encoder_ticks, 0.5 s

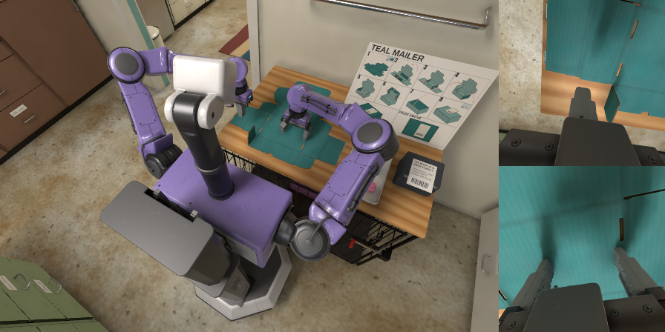R joints 120 14 58 88 -35 -83 85, 504 -23 15, 0 0 -100, -1 -100 0, 91. L joints 156 34 31 114 -21 -80 65, 442 197 94, 0 0 -100, 0 -100 0, 0. Torso joints 437. Base. Camera -126 -226 798, 43 31 -85, 50 -86 -7
3410,2203,2713,3053,1652,1104,3016,91,3824,2430,2402,3343,1806,1141,2782,0,437,0,0,2048

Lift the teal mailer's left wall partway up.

3398,2201,2708,3053,1642,1116,3013,91,3688,2497,2336,3205,1694,1176,2636,0,436,0,0,2048
